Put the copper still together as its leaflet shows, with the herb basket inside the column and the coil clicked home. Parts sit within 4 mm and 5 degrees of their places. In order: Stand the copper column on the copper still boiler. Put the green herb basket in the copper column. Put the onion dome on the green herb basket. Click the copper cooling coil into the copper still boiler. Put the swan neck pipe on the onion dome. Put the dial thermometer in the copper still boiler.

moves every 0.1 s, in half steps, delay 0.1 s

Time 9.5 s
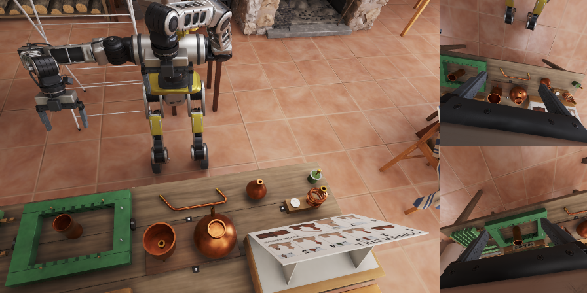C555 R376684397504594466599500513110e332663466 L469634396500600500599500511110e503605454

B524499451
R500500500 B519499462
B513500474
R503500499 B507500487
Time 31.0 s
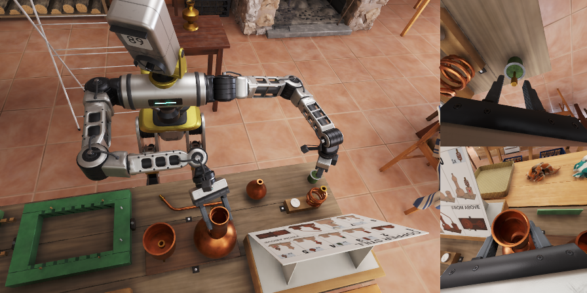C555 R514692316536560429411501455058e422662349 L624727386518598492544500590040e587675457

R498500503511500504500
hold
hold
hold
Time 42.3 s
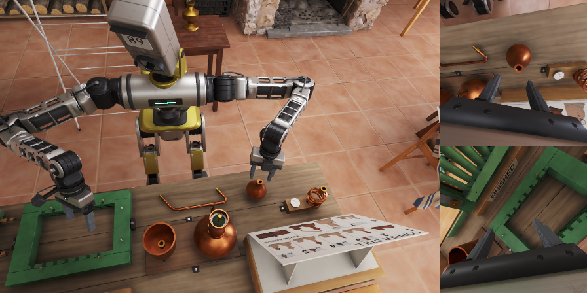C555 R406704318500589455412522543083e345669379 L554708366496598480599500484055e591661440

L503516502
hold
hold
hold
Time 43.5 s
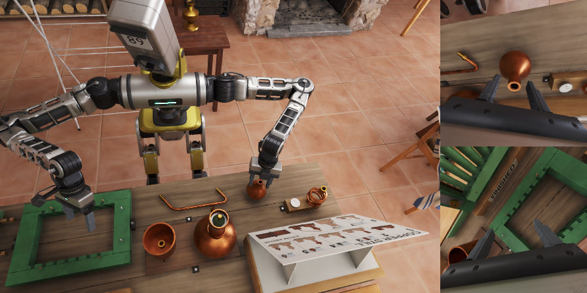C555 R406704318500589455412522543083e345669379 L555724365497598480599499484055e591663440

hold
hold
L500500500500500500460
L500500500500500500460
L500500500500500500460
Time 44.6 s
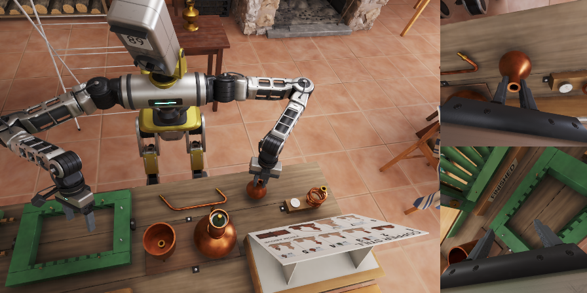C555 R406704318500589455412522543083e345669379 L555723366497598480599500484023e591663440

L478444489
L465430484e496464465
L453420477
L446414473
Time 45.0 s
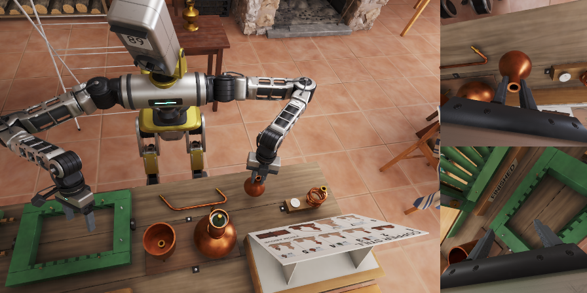C555 R406704318500589455412522543083e345669379 L550710363497598480599499484023e590659435

L444414473
L446414473
L445414472
L445414467
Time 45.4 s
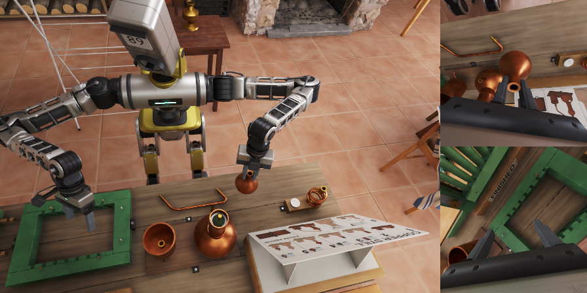C555 R406704318500589455412522543083e345669379 L538691357497598481599499484023e587647423

L447416464e463438450
L450418458e456438453
L452418455e452444452
L455422447e448450450
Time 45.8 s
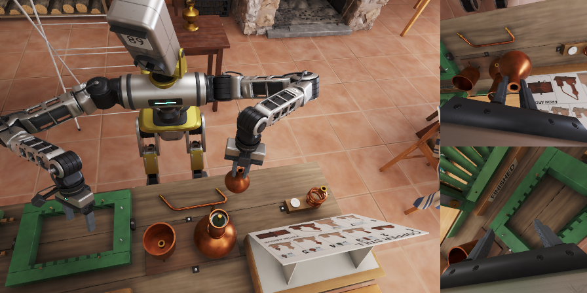C555 R406704318500589455412522543083e345669379 L526673349497598481599500484023e579634411

L459424440e444454450
L464430432e438462449
L470436426e433468448
L475448425e435478449
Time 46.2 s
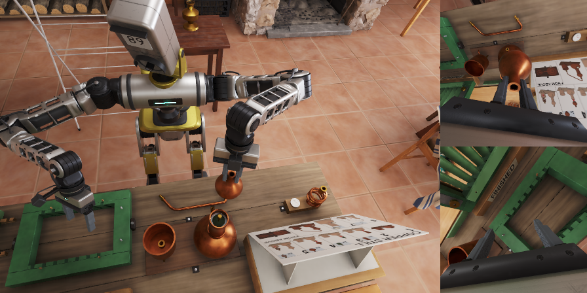C555 R406704318500589455412522543083e345669379 L518658335497598481599500484023e566624400

L479462429e439486454
L484484441e452496464
L487506455e470504473
L492528470e488512481
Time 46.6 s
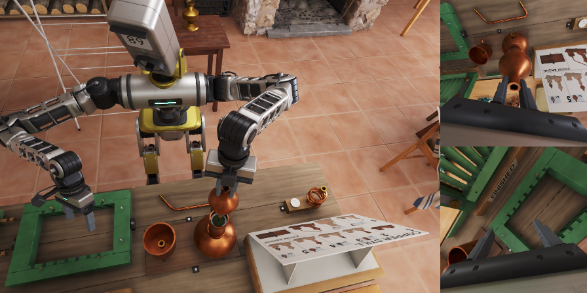C555 R406704318500589455412522543083e345669379 L513651321497598481599500483023e553621390

L497548482e504518489
L499550490e512518496
L499540497
L500524500
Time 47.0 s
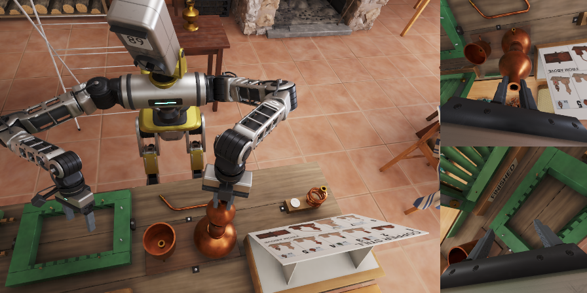C555 R406704318500589455412522543083e345669379 L512661318497598480599500484023e553624387

hold
hold
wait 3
L499500502
L499504502499500502500
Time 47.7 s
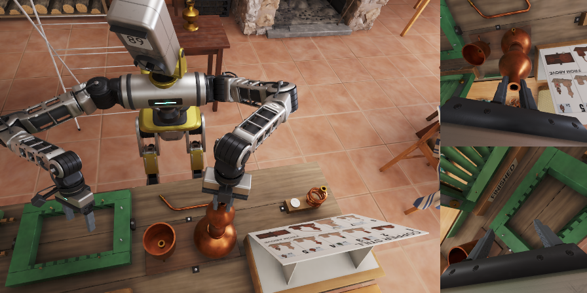C555 R406704318500589455412522543083e345669379 L512663318497598480599500484023e554625387

L500508500
L500510500
L500510500
L500510500
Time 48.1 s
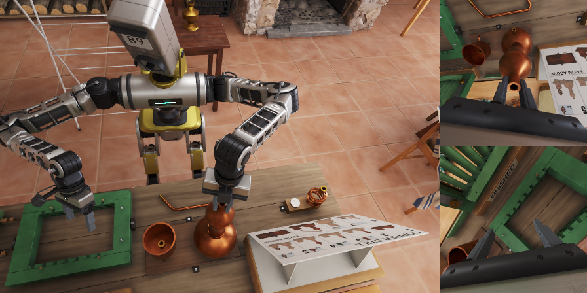C555 R406704318500589455412522543083e345669379 L512664318496598480599500484023e555626387

L500510500
L500512500
L500512500
L500510500
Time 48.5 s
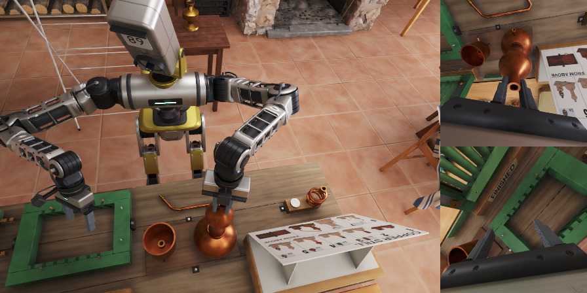C555 R406704318500589455412522543083e345669379 L512667318496598480599500484023e555627386

L499508502
hold
hold
L500502500
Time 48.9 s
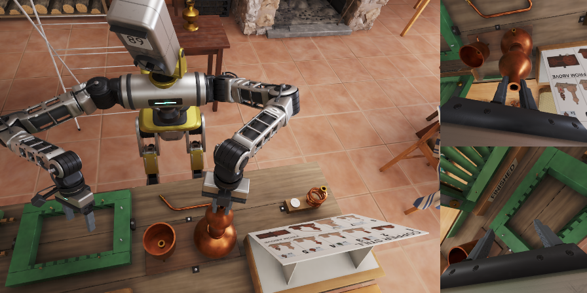C555 R406704318500589455412522543083e345669379 L512669318497598480599500484023e556628386

hold
L500502500502500501527
hold
hold
hold
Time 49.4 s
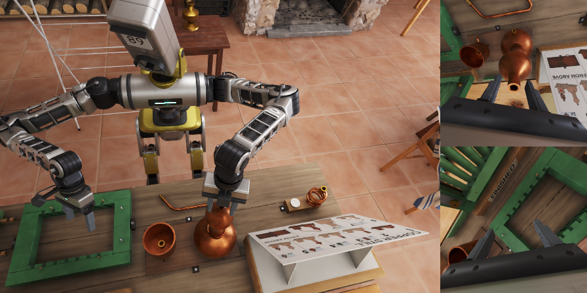C555 R406704318500589455412522543083e345669379 L512669318496598481599501484050e556628386

L500496500
L500484500
L500468500
L502450501498498499500
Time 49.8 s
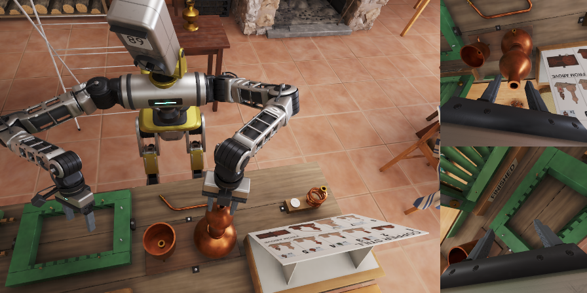C555 R406704318500589455412522543083e345669379 L512667318496598481599501484050e555627386

L506440501500496500500
L516444505500494500500
L527458509500492500500
L542480516500490500500e521490524
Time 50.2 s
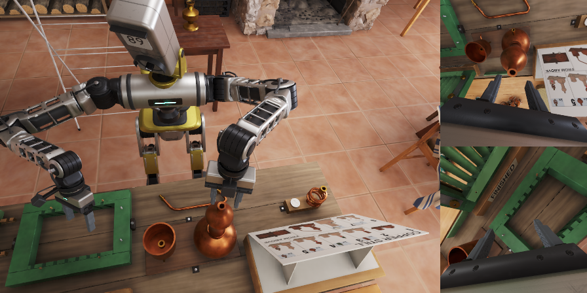C555 R406704318500589455412522543083e345669379 L514655319497598480599500487050e553624387

L555500521500490500500e535498531
L569522525500486500500
L580536530500482500500
L585542533500480500500
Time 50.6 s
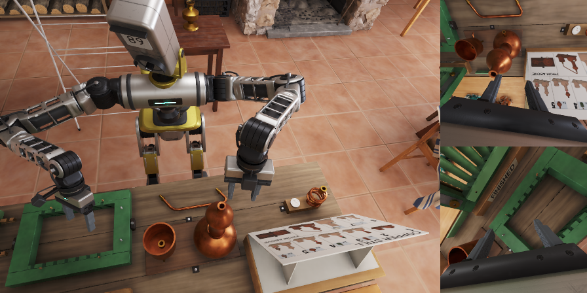C555 R406704318500589455412522543083e345669379 L527657323499598480600501497050e560624393

L589542535500478500500
L589542535500476500500e552526550
L589542535501474498500
L589542535501474498500
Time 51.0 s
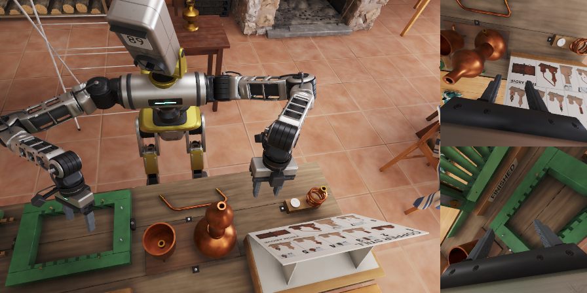C555 R406704318500589455412522543083e345668379 L547666331502598480599501514050e573630404

L590544533500474500500
L592544534502474501500
L591544536502474501500
L589542535501474498500
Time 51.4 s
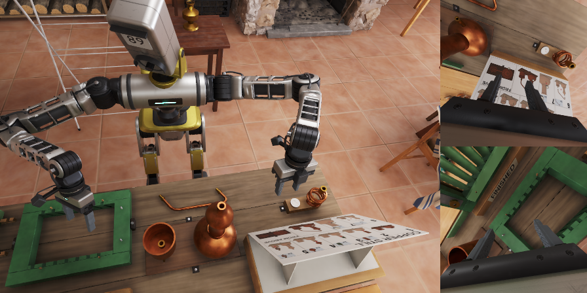C555 R406704318500589455412522543083e345668379 L564674337505598481595501530050e582638414

L589542535501474498500e522532546
L589544535500474500500e518530544
L589542535500476500500
L589542535501476498500
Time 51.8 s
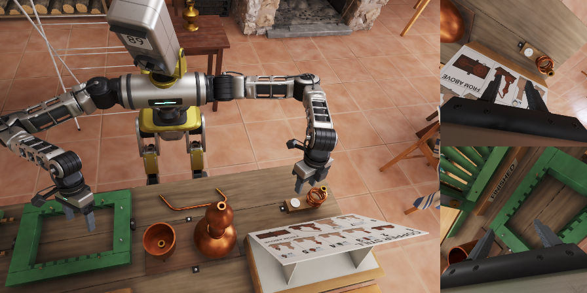C555 R406704318500589455412522543083e345669379 L585685346509598483586501550050e587646424

L589544535501478498500
L587542534500480500500
L581540532500484500500
L566538526500486500500
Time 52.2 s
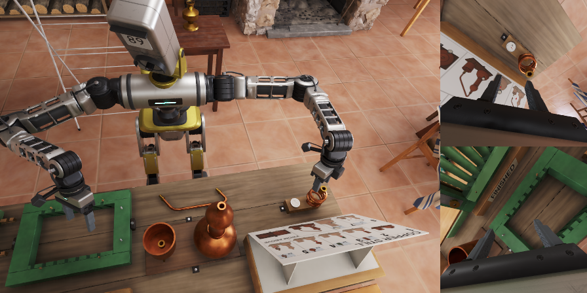C555 R406704318500589455412522543083e345669379 L602693352512598484578500562050e590653431

L550534518500490500500
L529530510501494498500
L513524505
L503514502
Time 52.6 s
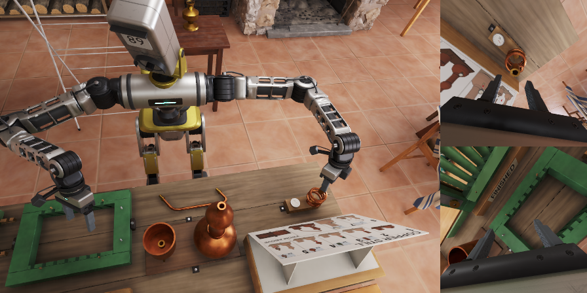C555 R406704318500589455412522543083e345669379 L614701357513598486573500568050e590657434

hold
hold
hold
hold
L499512497
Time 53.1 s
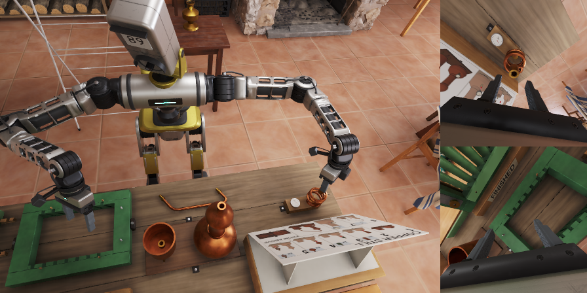C555 R406704318500589455412522543083e345669379 L614702357513598486573500568050e590657434

L499526497498500499500
L500540496
L502548497
L502542497
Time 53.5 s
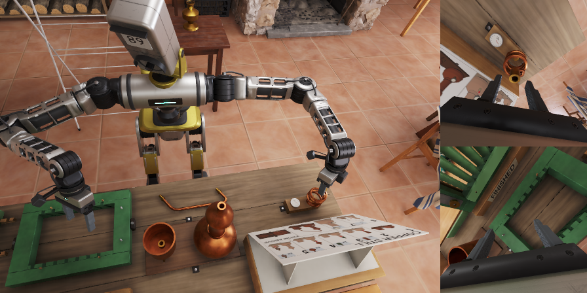C555 R406704318500589455412522543083e345669379 L614707356514598485573500568050e590658435

L501530498
L500516500
hold
hold
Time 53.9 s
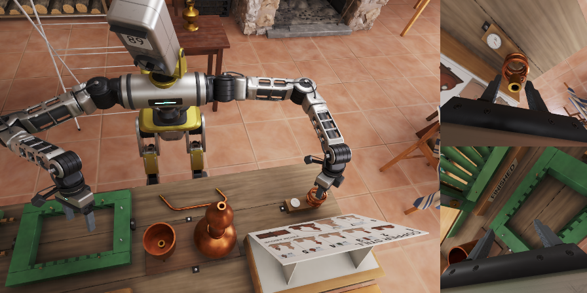C555 R406704318500589455412522543083e345669379 L614714356514598485573500568050e590659434

hold
L500500500500500500460
L500500500500500500460
L500500500500500500460
L500500500500500500490
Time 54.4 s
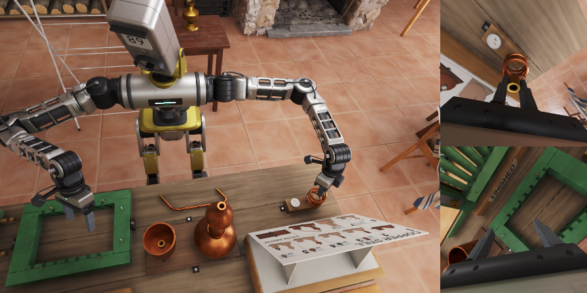C555 R406704318500589455412522543083e345669379 L614714356514598485573500568023e590659434

L500492500500500500490
L500478500500500500490
L498456499
L494438499
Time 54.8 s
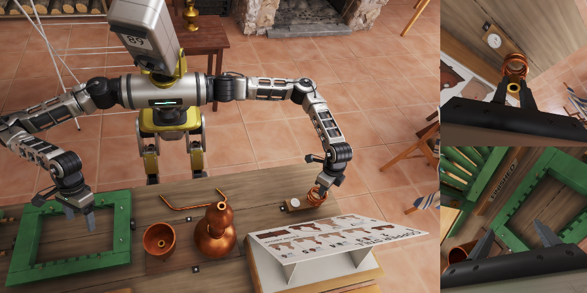C555 R406704318500589455412522543083e345669379 L614711356514598485573500568023e590659434

L479430499
L461434500
L440448499
L419464498
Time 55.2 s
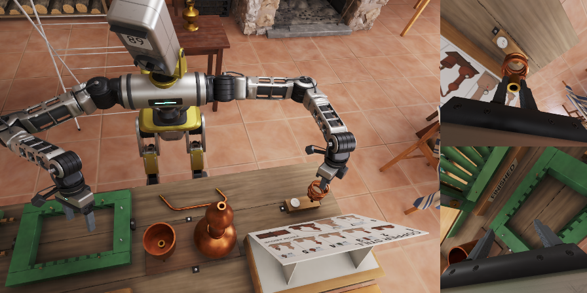C555 R406704318500589455412522543083e345669379 L608697356514598485573500568023e590657434

L403474498
L396480498
L396482498e497480486
L395482500
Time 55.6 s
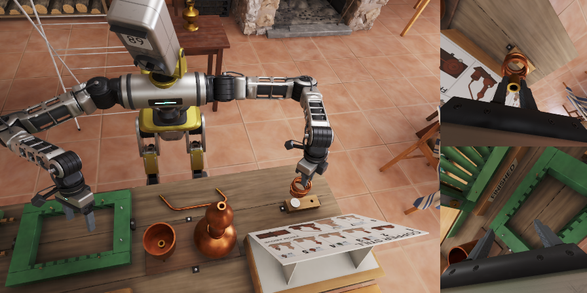C555 R406704318500589455412522543083e345669379 L587692355515598485573500568023e590656433

L394480497
L394482497
L393484499
L393482499e482458456
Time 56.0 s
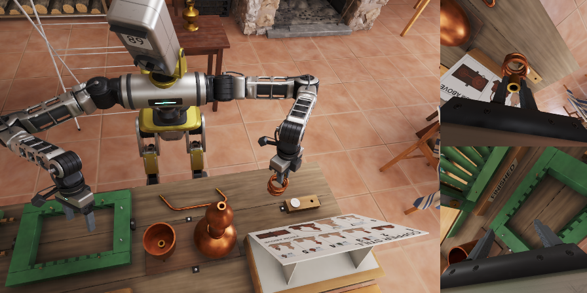C555 R406704318500589455412522543083e345668379 L565688355514598485573500568023e589650428

L395482496e476452451
L396480494e470452445
L396482491e463452441
L395482488e456452437
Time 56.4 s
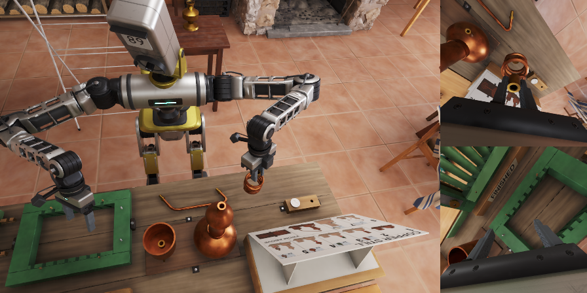C555 R406704318500589455412522543083e345669379 L542685354514598485573500568023e584640417

L395480484e449452434
L397480480e441456434
L401482475e433460437
L400482468e426464437
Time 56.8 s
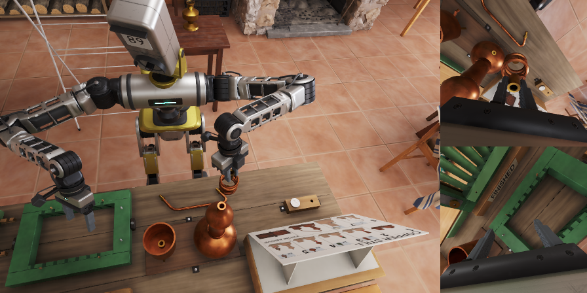C555 R406704318500589455412522543083e345669379 L520681351514598485573499568023e572630402

L403482463e422470439
L405482457e417476443
L410482448e415484447
L417482441e415492451
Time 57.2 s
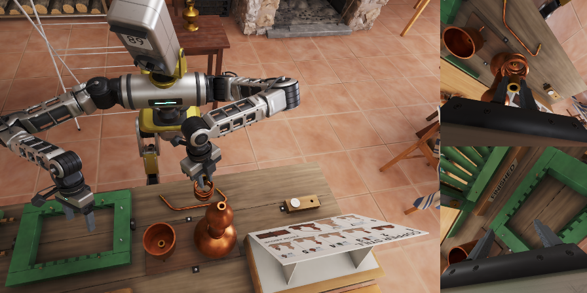C555 R406704318500589455412522543083e345669379 L499677342514598486573499568023e555623389

L425484434e415500456
L430484426e410506460
L433484420
L436484420
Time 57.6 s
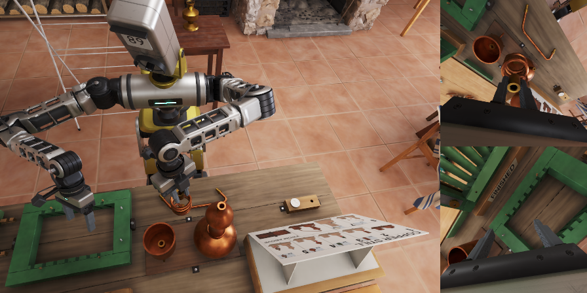C555 R406704318500589455412522543083e345669379 L482674327514598486573499568023e535623379

L442490426
L451502433
L465520449
L477538465
